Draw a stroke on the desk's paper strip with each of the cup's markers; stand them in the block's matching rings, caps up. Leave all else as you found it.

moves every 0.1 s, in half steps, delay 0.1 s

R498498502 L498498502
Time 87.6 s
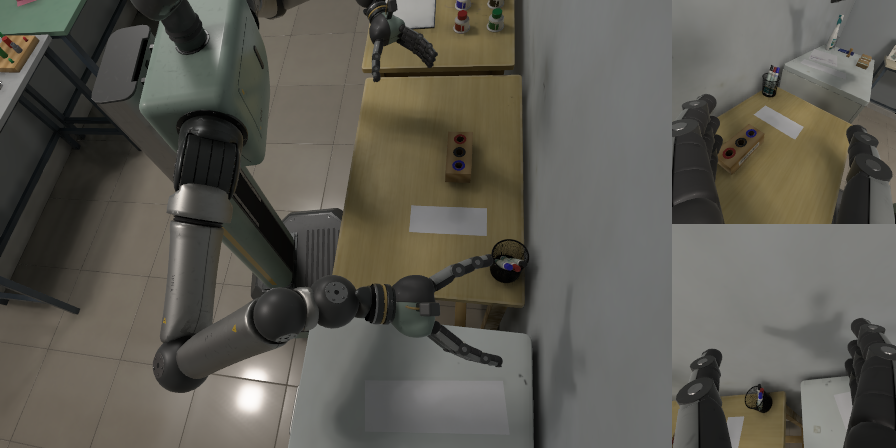C562 R527679299594534499490525404126t500425645i523574647m500574647r477574647e397694287 L504719469532528410408489464126t500576645i523426647m500426647r477426647e412719552

B499501495
B498504483
B496509467
B494514453
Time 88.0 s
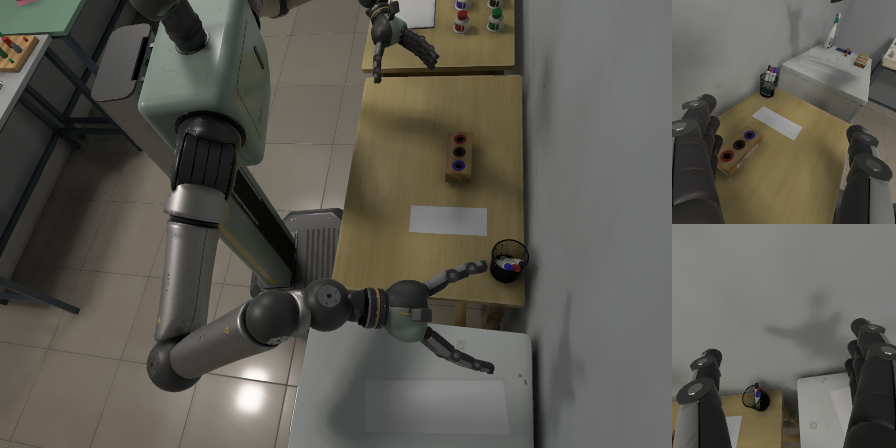C562 R522680296594534496487525404126t500425645i523574647m500574647r477574647e394694287 L505719466529528409406489467126t500576645i523426647m500426647r477426647e414719552

B492516442
B491518435
B491519432
L500500500 B492519433
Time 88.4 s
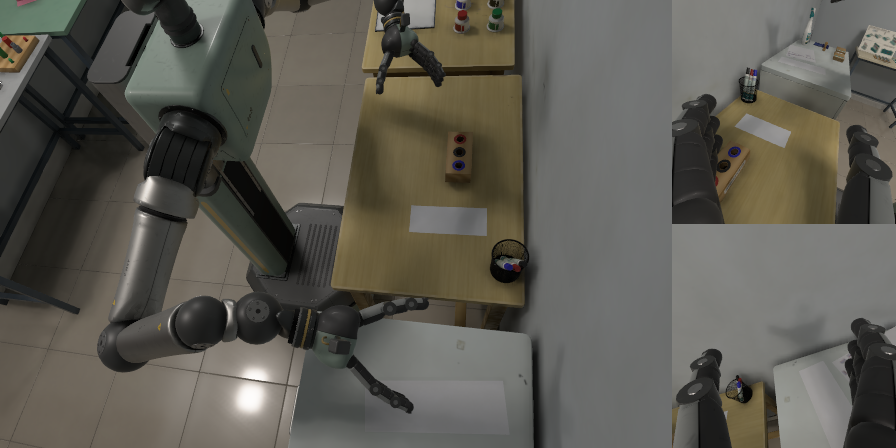C562 R493679283592534479470525408126t500425645i523574647m500574647r477574647e367694296 L507719453512528405402489484126t500576645i523426647m500426647r477426647e432719554

B493517439
B493514447
B495511460
B497506476
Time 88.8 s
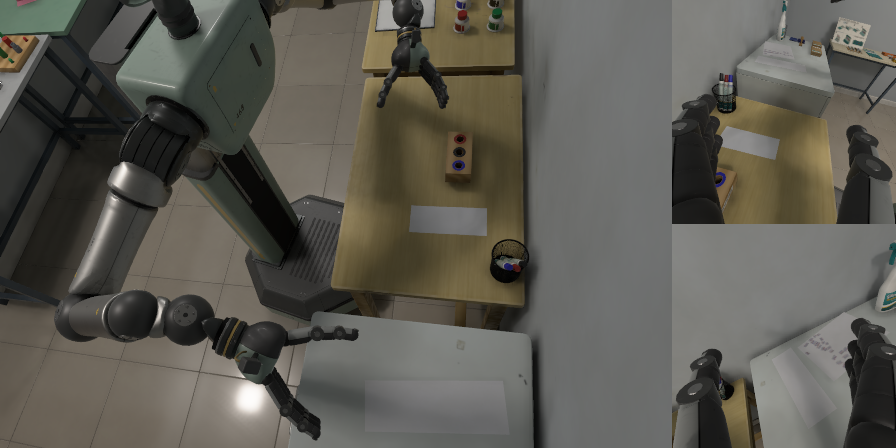C562 R464679275587534463454524414126t500425645i523574647m500574647r477574647e341694311 L508719440495528404401489502126t500576645i523426647m500426647r477426647e452719552

B499502491
hold
hold
hold
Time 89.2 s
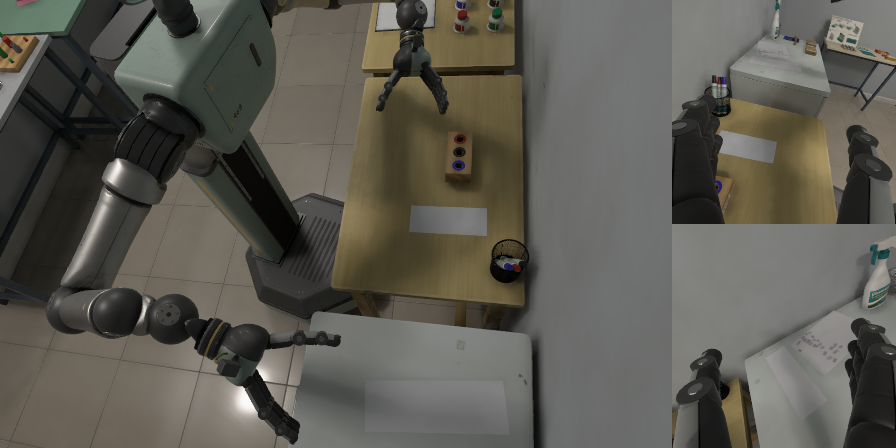C562 R459680274586534461452525416126t500425645i523574647m500574647r477574647e335694315 L508719438492528404401489505126t500576645i523426647m500426647r477426647e457719551

hold
hold
hold
hold
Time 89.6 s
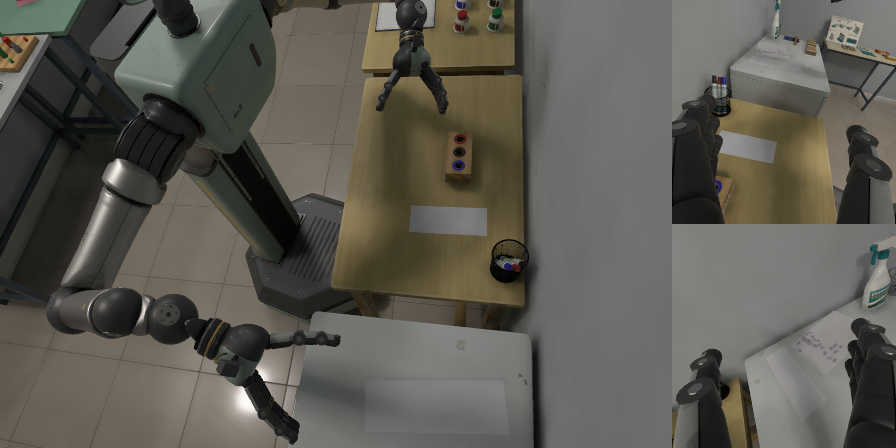C562 R459679274586534461452525416126t500425645i523574647m500574647r477574647e335694315 L507719438493528404401489504126t500576645i523426647m500426647r477426647e456719551

Ri500501500r500501500
Ri500507497r500507497
Ri500516492r500516492
Ri500518490r500518490
Ri500520487r500520487
Ri500514490r500514490
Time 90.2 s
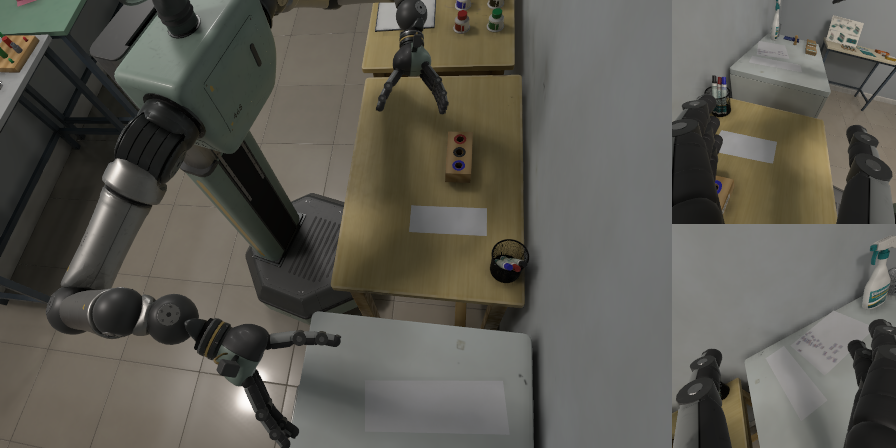C562 R459679274586534461452525416126t500425645i523590639m500574647r477590639e335694315 L507719438493528404401489504126t500576645i523426647m500426647r477426647e456719551

Ri500510492r500510492
hold
hold
R501502506509500497500t500503500m500498500 L498498498499502492500t500497500i500503500m500503500r500503500
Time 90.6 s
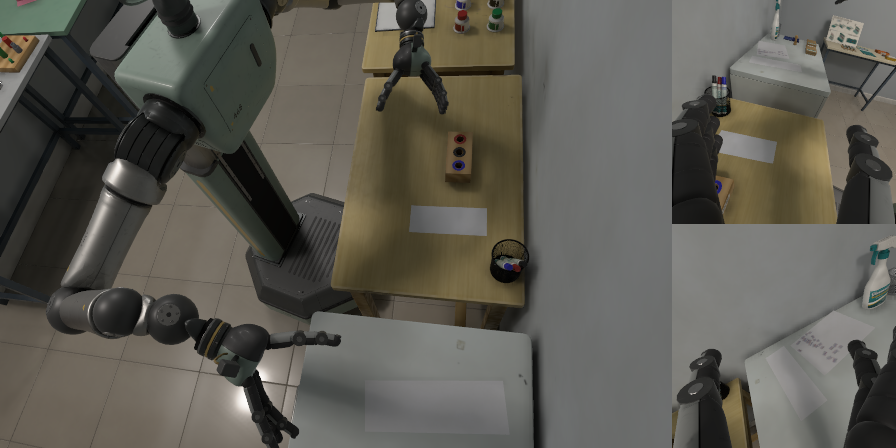C562 R459679274586534461452525416126t500424645i523602630m500574647r477602630e335694315 L507719438493528404401489504126t500576645i523426647m500426647r477426647e456719551

R506504511519500495500t500506500m500494500 L501498496499506482500t500494500i500506500m500506500r500506500
R510508514527498494500t500509500m500491500 L501500492498508473500t500491500i500509500m500509500r500509500
R514512516532498493500t500510500m500490500 L502500488499510469500t500490500i500510500m500510500r500510500
R513514518536498492500t500510500m500490500 L502500486499512465500t500490500i500510500m500510500r500510500
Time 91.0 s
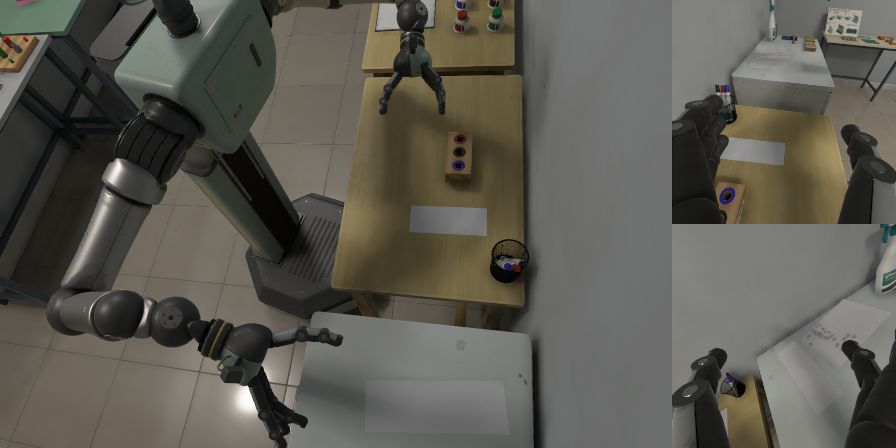C562 R461681276587536467454539421117t500432645i523602629m500566647r477602629e336693314 L508719436492528404400504509117t500568645i523434647m500434647r477434647e458719551

R513512520536500492500t500508500m500490500 L504500488500512464500t500492500i500510500m500510500r500510500
R515512521536500492500t500507499m500489499 L504500488497510465500t500494500i500511500m500511500r500511500
R515510521538498492500t500506499m500489499 L502498488497510465500t500494500i500511500m500511500r500511500
R515510521537498494500t500506500m500489500 L504500488499512465500t500494500i500511500m500511500r500511500
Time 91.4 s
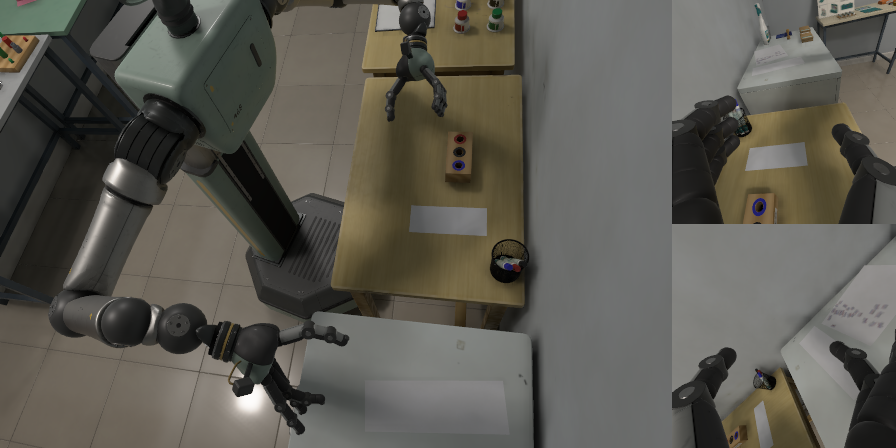C562 R464684280590538478457562434094t500441645i523602629m500553647r477602629e337694313 L509719433492529405406530517095t500559646i523447647m500447647r477447647e461718550

R515510521537498494500t500507500m500489500 L504500486499512465500t500492500i500511500m500511500r500511500
R515510521537498496500t500508500m500489500 L506500487499510465500t500492499i500511500m500511500r500511500
R515508523537498496500t500509500m500489500 L506500487500510464500t500491499i500512500m500512500r500512500
R515508523537500496500t500509499m500488500 L506500487500512464500t500490500i500512500m500512500r500512500
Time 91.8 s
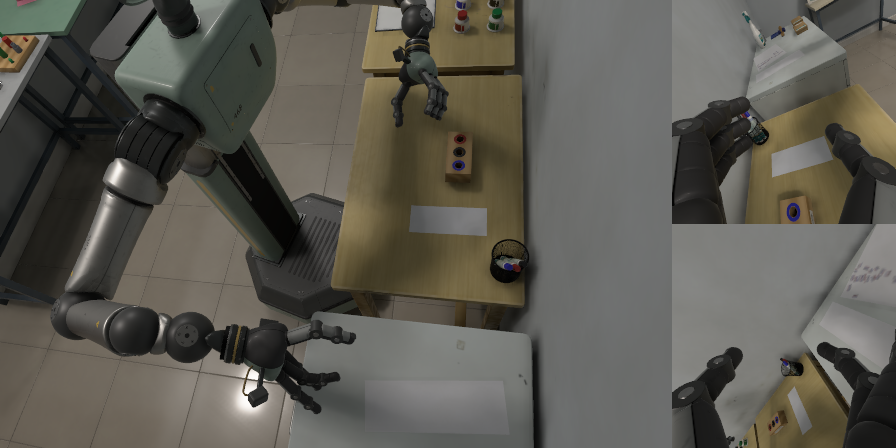C562 R468687284592539490461580454074t500448645i523602629m500540646r477602629e339693312 L510720430492531405419553524074t500552645i523460647m500460647r477460647e465717549

R515508523537498498500t500509500m500495500 L508500489499512465500t500490500i500511500m500511500r500511500
R514506525536498500500t500509500m500495500e506486491 L510500489499510465500t500490500i500505500m500505500r500505500
R514506525536498500500t500509500m500497500 L510502487501510466500t500490500i500504500m500504500r500504500
R514508525536498500500t500510500 L510500487501512466500t500489500
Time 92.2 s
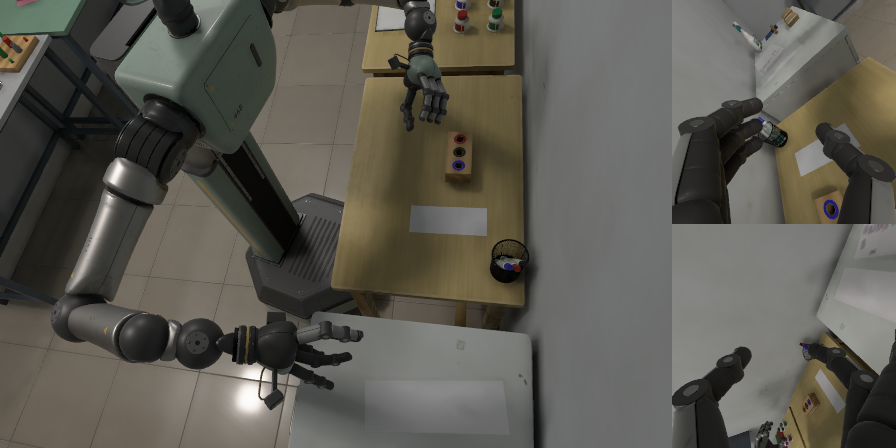C562 R472689289592539502463590478057t500458645i523602629m500532646r477602629e341692310 L512720426493533406438573530053t500541645i523470647m500470647r477470647e468716547

R515506523538498502500t500501500 L510500487502512464500t500499500
R515506523538498504500t500511498i500498502m500482495r500498502 L510502487502510464500t500489498i500507499m500507499r500507499
R514506525536498504500t500501500i500501500m500499500r500501500 L512502486502510464500t500498500i500500499m500500499r500500499
R514506525536498504500t500504500m500503501 L514500486503512466500t500495500i500499500m500499500r500499500
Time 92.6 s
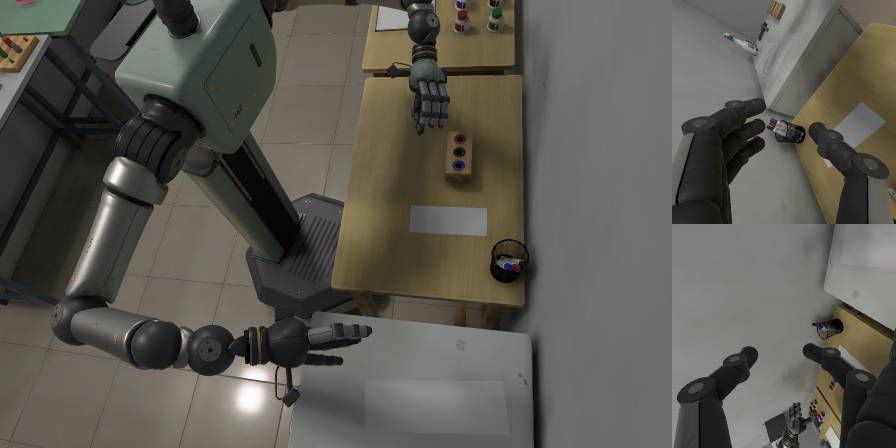C562 R476691294591538515461592504039t500466645i523602630m500523645r477602630e343690308 L515721423495536407463586536041t500533645i523474647m500474647r477474647e472715545

R514504525538498506500 L514502486504512464500
R514506525537498508500t500502500 L512502486504510464500
R515508523537500508500 L512502488505510466500
R517506523535500508500 L512500488505512466500t500499500
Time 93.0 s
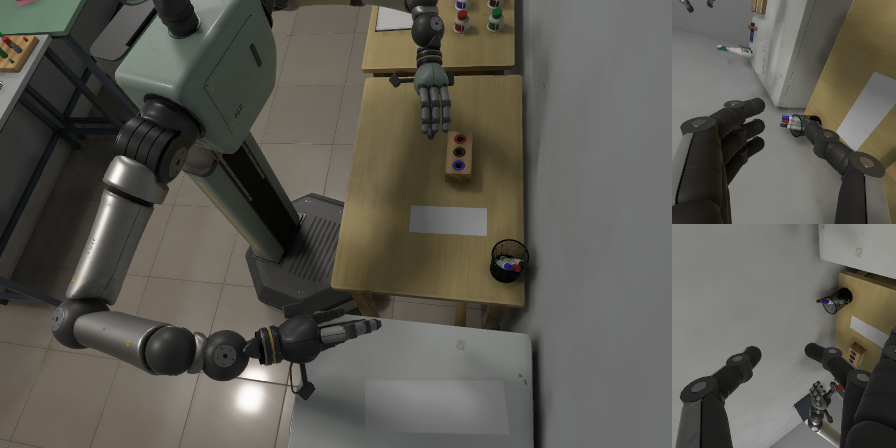C562 R479693299589536526457585529044t500467645i523601630m500529647r477601630e346688306 L518722420497540408490591540040t500530645i523472647m500472647r477472647e477713542

R517506523535498510500 L512502486505512466500
R517508521535498512500 L510502485505512466500
R517510521534498514500 L510500485508512465500
R517510521534500514500 L508500485508514465500
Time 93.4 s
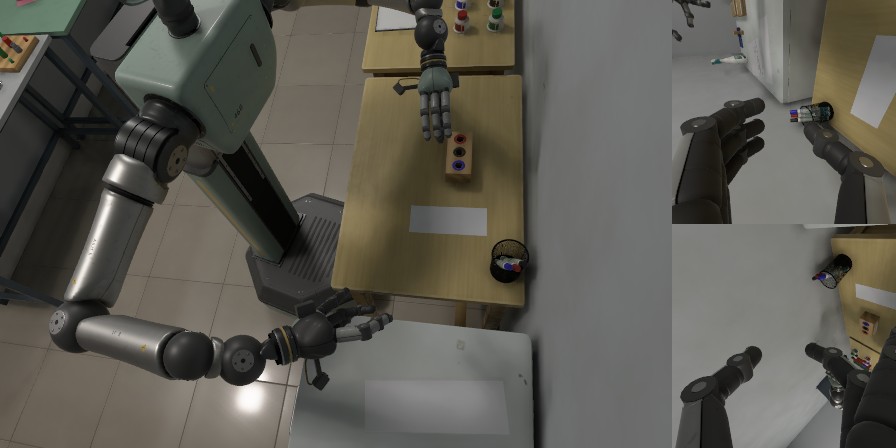C562 R483695304586535537450571550044t500468645i523601630m500530647r477601630e349683304 L521722416500545410517588544040t500530645i523472647m500472647r477472647e481712539

R519512521532500515500e519444483 L508500487507514467500
R516510517524500512500e515430484 L506500491506510475500
R507506509517502509500e507450493 L503498494503506484500
R503506509515502508500e513498496 L501500496502506486500
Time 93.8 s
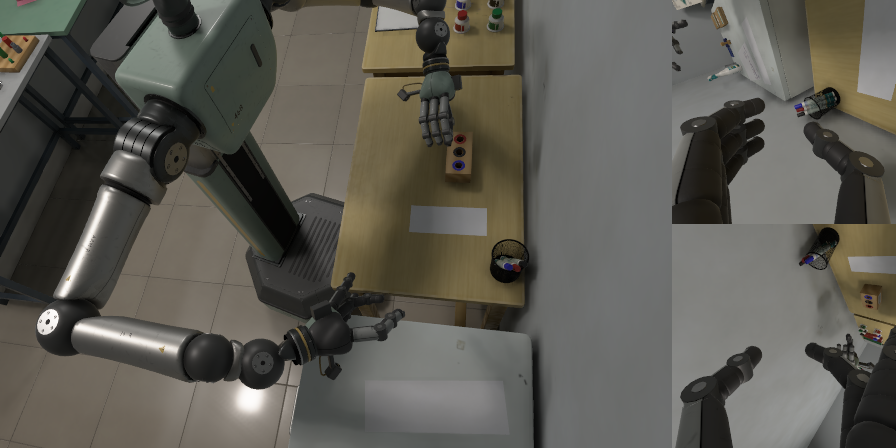C562 R488697307583535544444553563044t500468645i523601630m500530647r477601630e352672300 L523723413502549413539580546040t500530645i523472647m500472647r477472647e485711536

R505506509513500508500 L503500496502506486500
R510508512513500508500 L503498492505506485500
R518518515520502513500 L504500488505510479500
R525524518527502521500 L504500488509514471500
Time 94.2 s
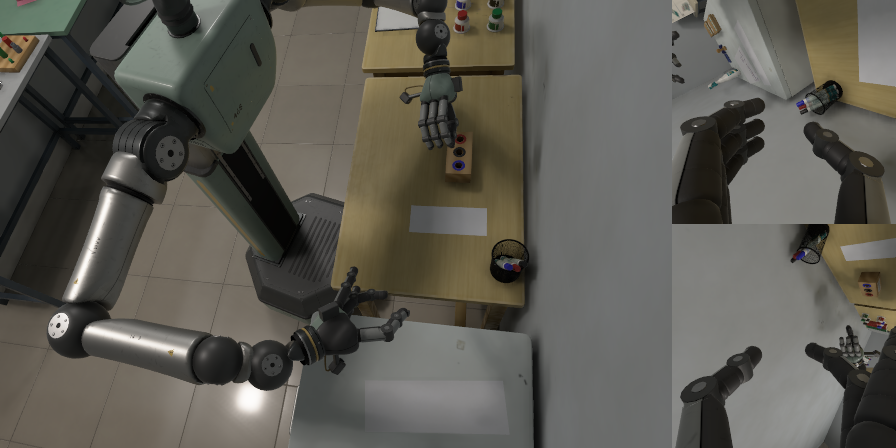C562 R490700309581535547441542569044t500468645i523601630m500530647r477601630e356675299 L524723411504551414550573545040t500530645i523472647m500472647r477472647e487710534

R533528521529502523500 L504500486509514467500
R535530520526504524500 L504498486509514467500
R539536522526506526500 L502500488509516467500
R541540525524508528500 L502498488509516467500
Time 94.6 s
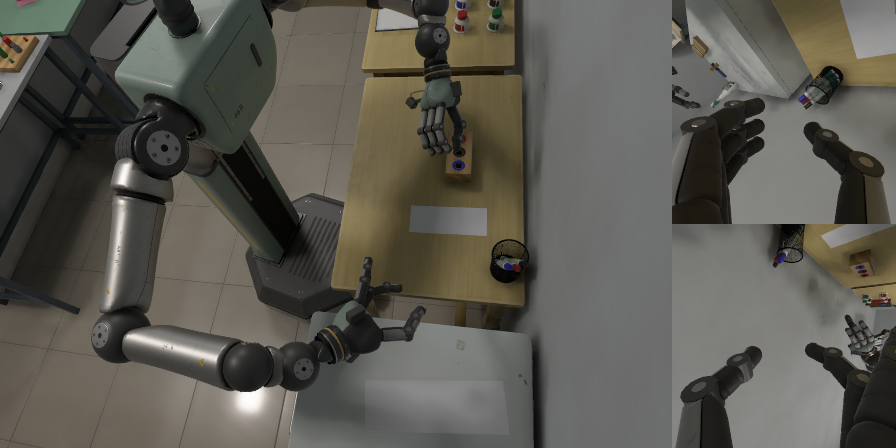C562 R497707313576538553438515577044t500468645i523601630m500530647r477601630e368687299 L526723408507555417571555543040t500530645i523472647m500472647r477472647e491709531

R544544527522508530500 L500500488509516469500
R548546528520508529500 L502500488509516469500
R552548533517510531500 L502498490511518469500
R553550535515512531500 L500498490511518469500
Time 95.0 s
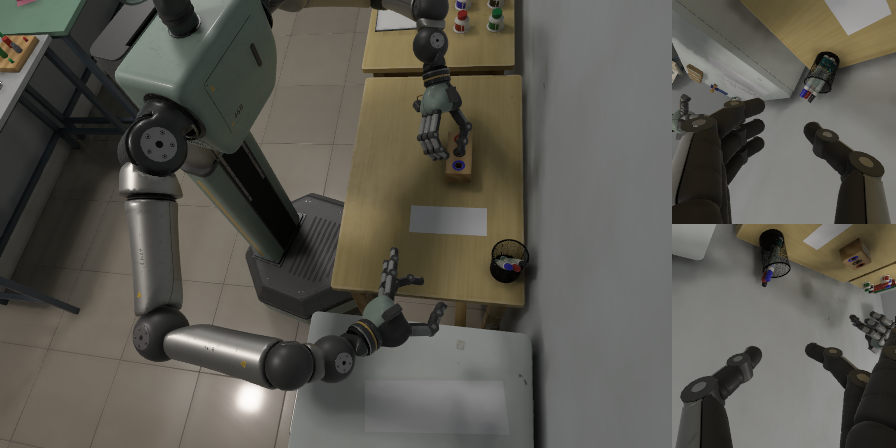C562 R508717318570544556443488581044t500468645i523601630m500530647r477601630e384694301 L526724405511559420587533537040t500530645i523472647m500472647r477472647e494707527

R556548539515512533500 L500498490511518469500
R558546542513514532500 L500500490511518469500
R558546544509516532500 L501498492511516469500
R558546546507518532500 L499500492511516469500
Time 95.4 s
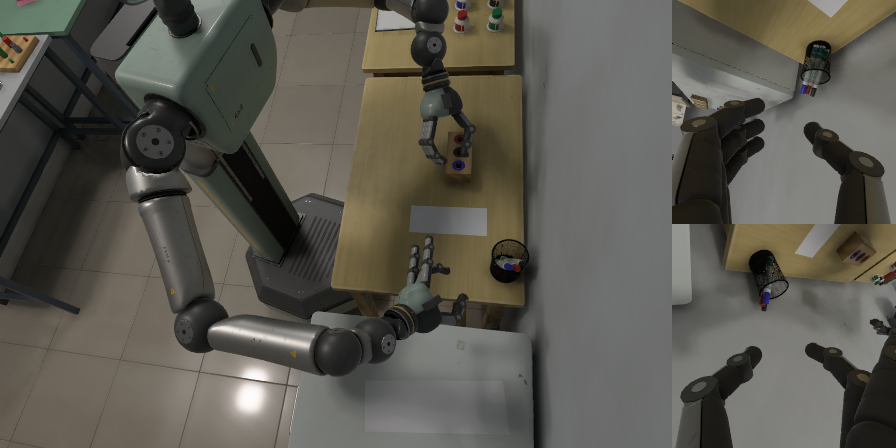C562 R521729326563555555456466583044t500468645i523601630m500530647r477601630e401697304 L527724402515563424596509526040t500530645i523472647m500472647r477472647e497705524

R558540546505520531500 L499498492511518469500
R558538544503522531500 L499498492513518470500
R559534538499524530500 L499498494513518470500
R558532532498524528500 L499500494513518472500
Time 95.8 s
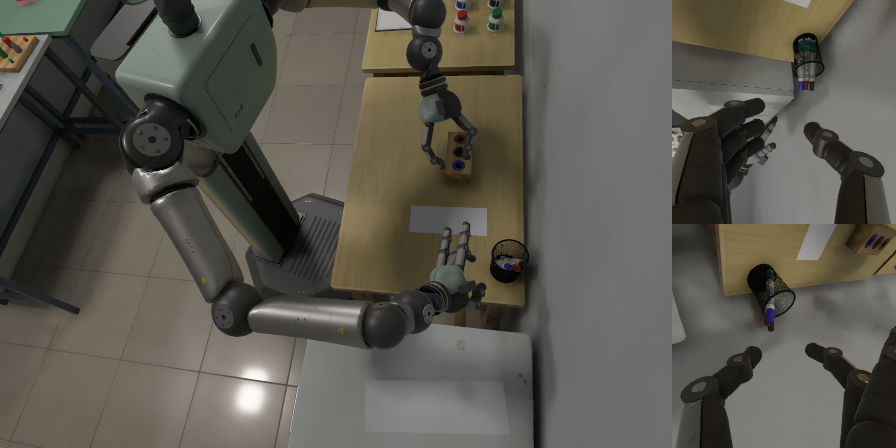C562 R534738336557566549479455587044t500468645i523601630m500530647r477601630e418698311 L527724400520566427598485513040t500530645i523472647m500472647r477472647e500703520

R556542531495522521500 L499500494513518472500
R550554528495518515500 L499498496510516473500
R533552521496510510500 L499498496509514479500
R520542515 L498498498506510485500
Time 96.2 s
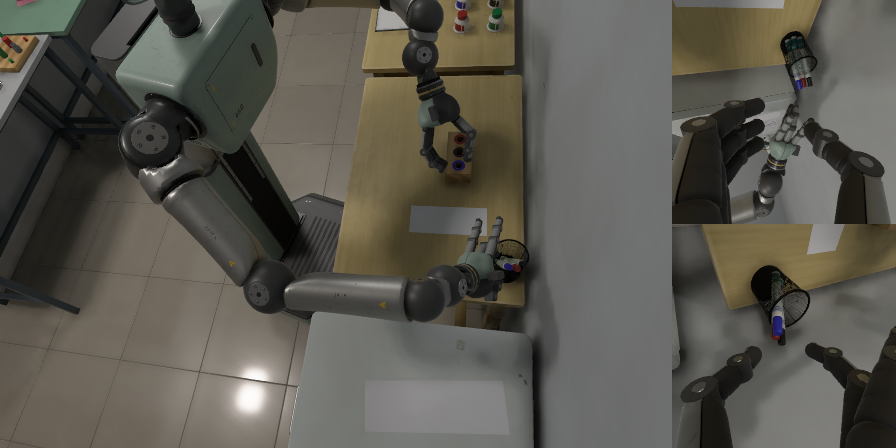C562 R546749341552576539499455589044t500468645i523601630m500530647r477601631e434696321 L527725399524567430593464498040t500530645i523472647m500472647r477472647e502702518

R507522507 L498498500503504492500
hold
hold
R496498499
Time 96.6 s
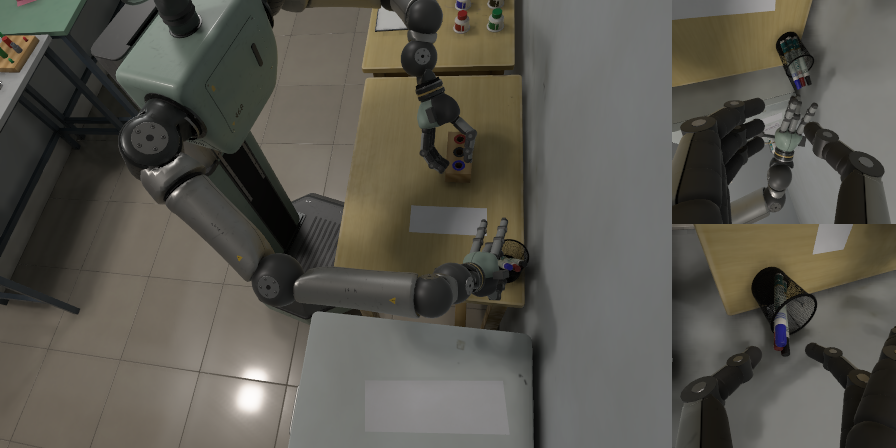C562 R548753343552577538499455590044t500468645i523601630m500530647r477601631e437697324 L528725399525568431591460494040t500530645i523472647m500472647r477472647e502701517

hold
hold
R496496501
L496498501
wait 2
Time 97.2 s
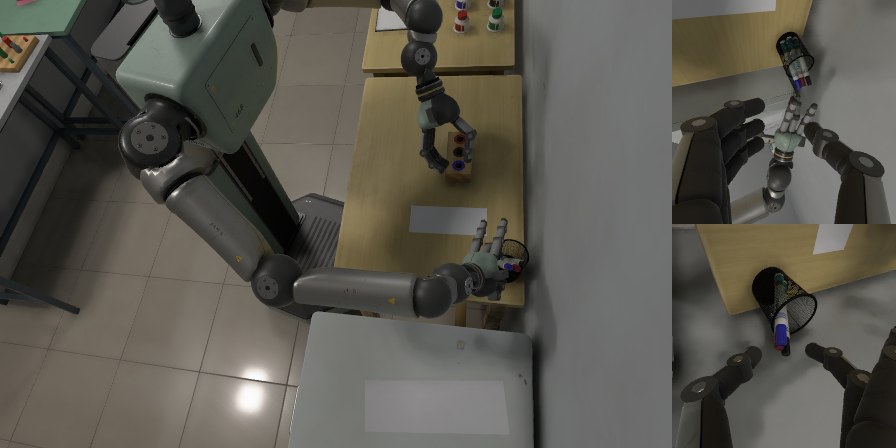C562 R548753343552576538499455590044t500468645i523601630m500530647r477601631e437697324 L527725399525568431592460494040t500530645i523472647m500472647r477472647e502701517

R498500502m500499500 L498498500
R505508505t500503500m500496500
R511516508t500505500m500495500
R518524511m500495500
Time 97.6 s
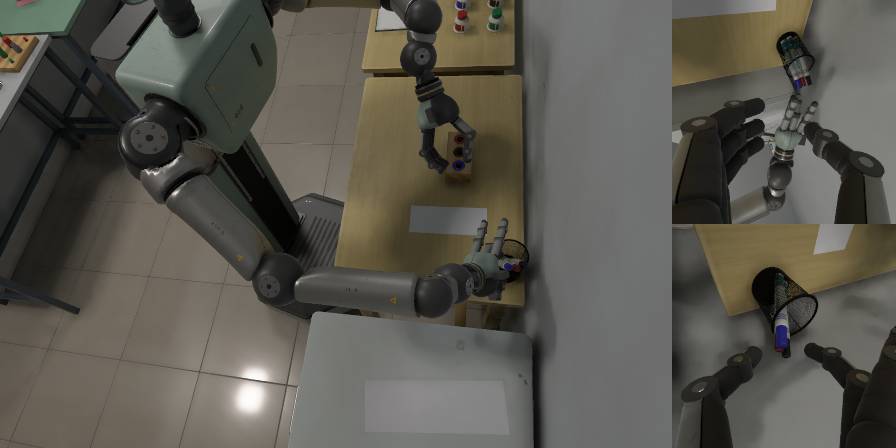C562 R549755343552576539499455589041t500469645i523601630m500528647r477601630e437697325 L527725399525568431591460494040t500530645i523472647m500472647r477472647e502701517

R522530514t500505500m500495500
R518526513t500505500m500495500
R510520512t500505500m500495500
R505510507498502498500t500505500m500495500
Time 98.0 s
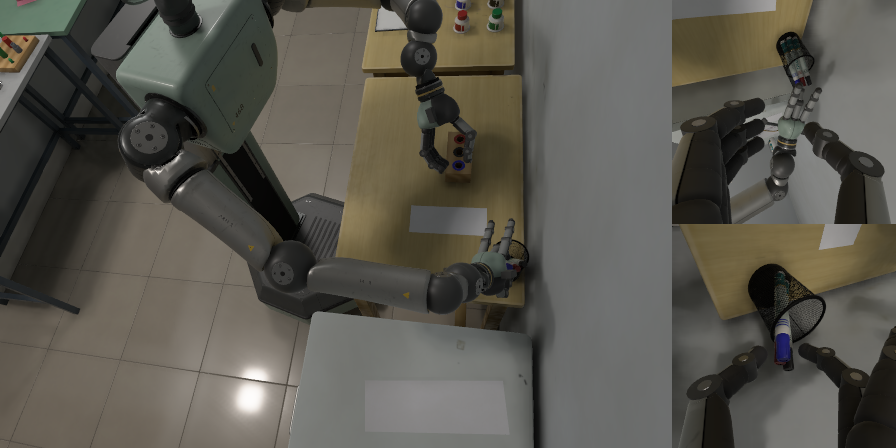C562 R553761346552576539499455589030t500474645i523601630m500522647r477601631e443696330 L527725399525568431592460494040t500530645i523472647m500472647r477472647e502701517

R500504502t500504500m500495500
R498500502t500504500m500495500
Rt500504500m500495500
Rt500504500m500495500
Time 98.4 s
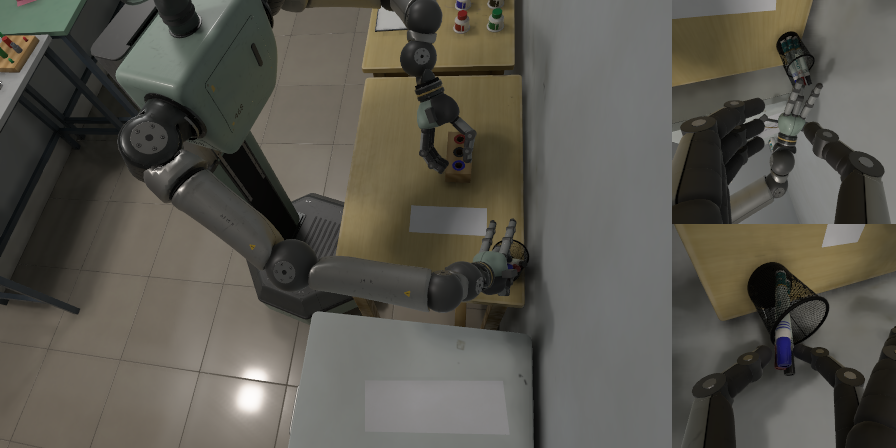C562 R554762346553576538500456590020t500479645i523601630m500516647r477601630e443697331 L527724399525568431591460494040t500530645i523472647m500472647r477472647e502701517

Rt500504500m500495500
Rt500504500m500494500
Rt500504500m500499499
Rt500501499i500501499m500496498r500501499
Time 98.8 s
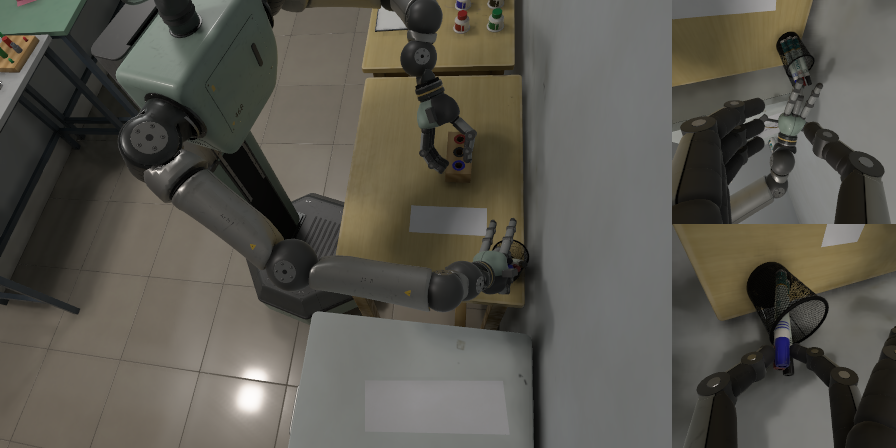C562 R554762346553576538500456590012t500483645i523601630m500512647r477601630e443697331 L527725399525568431592460494040t500530645i523472647m500472647r477472647e502701517

Rt500504498i500499500m500491496r500499500
Rt500507497i500496503m500486494r500496503
R494498501i500494505r500494505
Rt500508497i500494504r500494504
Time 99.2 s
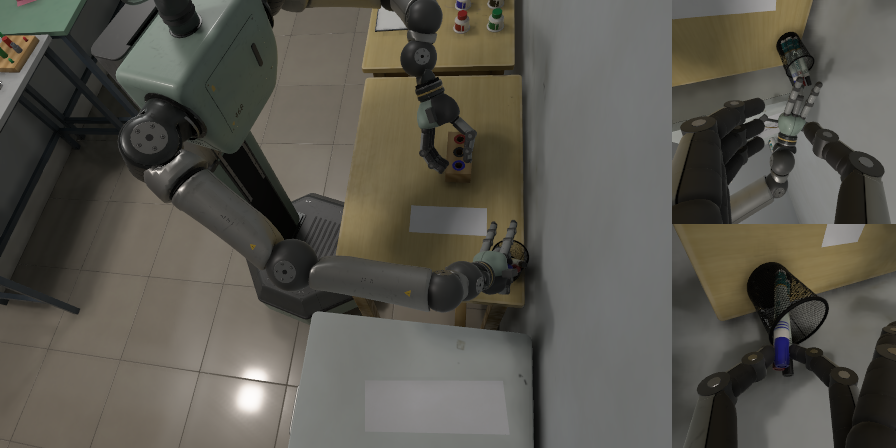C562 R554762346553576538500456590010t500483644i523596635m500511646r477596635e443697331 L527725399525568431592460494040t500530645i523472647m500472647r477472647e502701517

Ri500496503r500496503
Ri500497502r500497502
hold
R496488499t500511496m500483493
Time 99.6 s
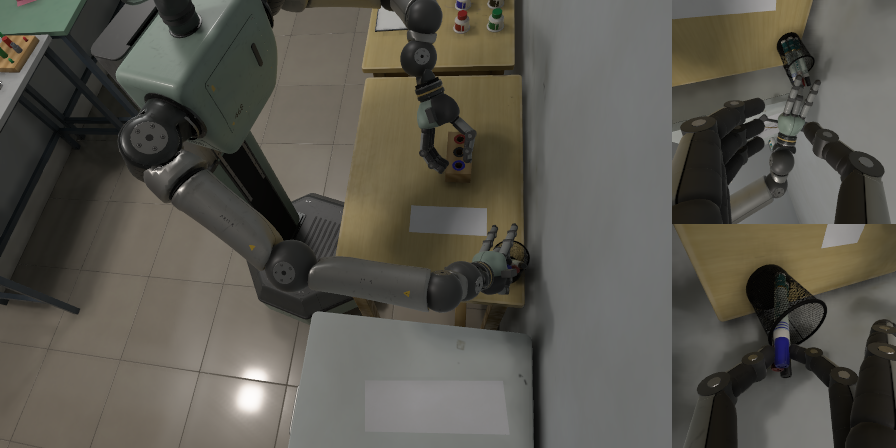C562 R554762346553576538500456590010t500484644i523589640m500511646r477589640e443697331 L527725399525568431592460494040t500530645i523472647m500472647r477472647e502701517

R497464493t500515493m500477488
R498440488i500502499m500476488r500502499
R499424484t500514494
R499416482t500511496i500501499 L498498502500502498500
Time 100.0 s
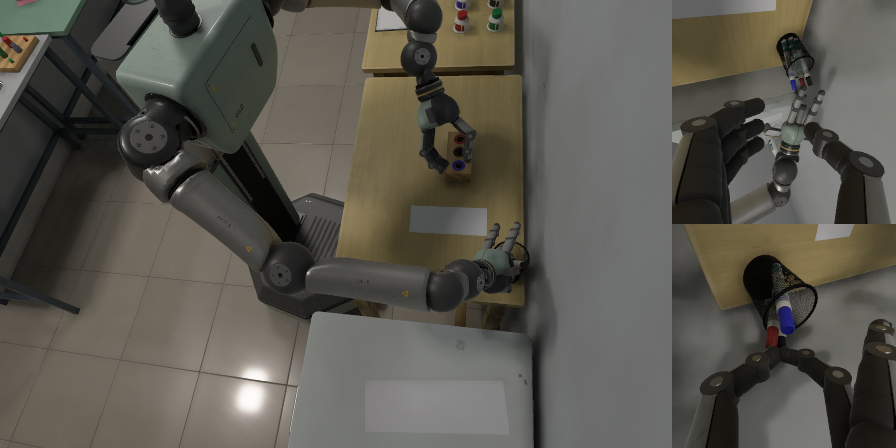C562 R554754344553576538500456590000t500489642i523588641m500501642r477588641e442695329 L527725399525568431592460494040t500530645i523472647m500472647r477472647e502701517

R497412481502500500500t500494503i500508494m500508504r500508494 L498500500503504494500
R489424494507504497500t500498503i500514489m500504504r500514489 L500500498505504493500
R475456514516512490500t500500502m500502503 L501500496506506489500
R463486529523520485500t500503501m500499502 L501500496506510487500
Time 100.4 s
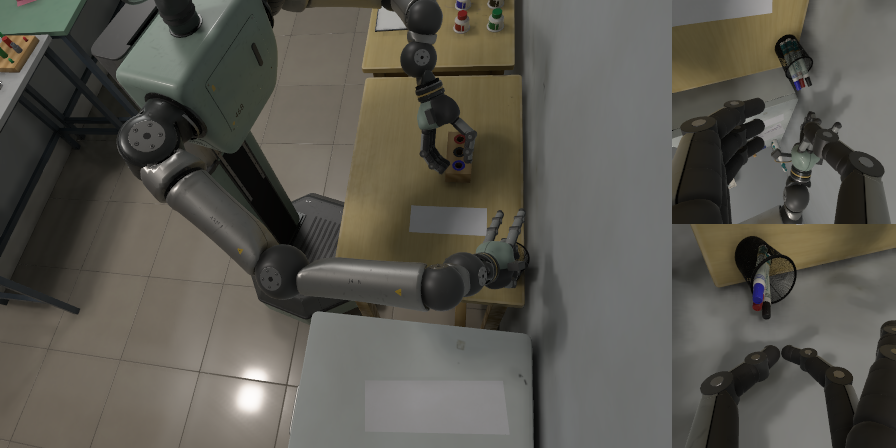C562 R553737342555574539501453588002t500486644i523598634m500506646r477598634e441689325 L528725398526568432590456491040t500530645i523472647m500472647r477472647e503701516

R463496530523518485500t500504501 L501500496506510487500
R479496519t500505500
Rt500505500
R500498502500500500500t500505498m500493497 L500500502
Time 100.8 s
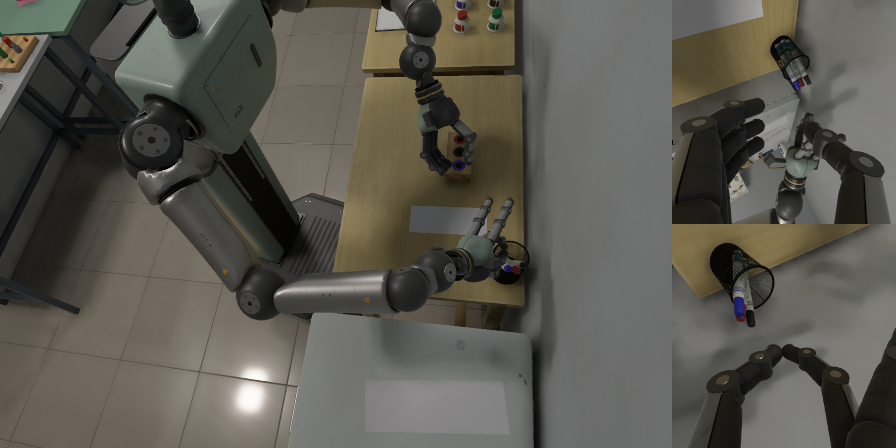C562 R548736347564565541505443582000t500490645i523602630m500505647r477602629e428702320 L528725398528568433585450485040t500530645i523472647m500472647r477472647e503700515

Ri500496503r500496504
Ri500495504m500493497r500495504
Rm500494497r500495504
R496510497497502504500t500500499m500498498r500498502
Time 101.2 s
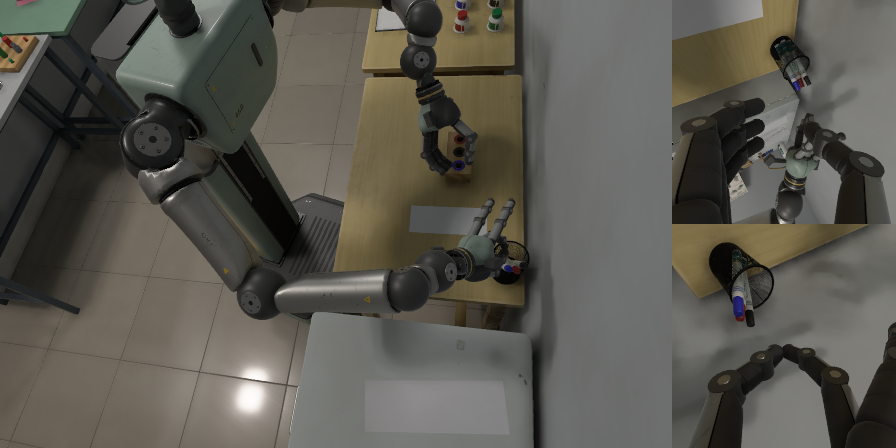C562 R548736347564565541506443582000t500491645i523598633m500505647r477598633e428702320 L528725398527568432586451485040t500530645i523472647m500472647r477472647e503700515

R497530493494504509500t500490500i500502499m500510500r500502498
R498548489492504515500t500480500i500504496m500522500r500504496
R498562486489506518500t500479500i500505496m500524500r500505496
R498560486489506518500
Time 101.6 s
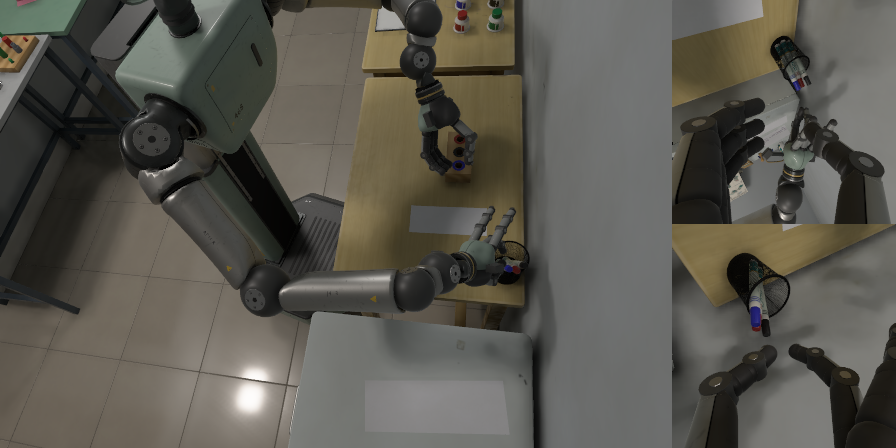C562 R547744344560572536513447584020t500480645i523600631m500517647r477600631e430701321 L528725398528568433586451485040t500530645i523472647m500472647r477472647e503700515

R498548489492506515500
R497528493492504509500
R496510497
hold
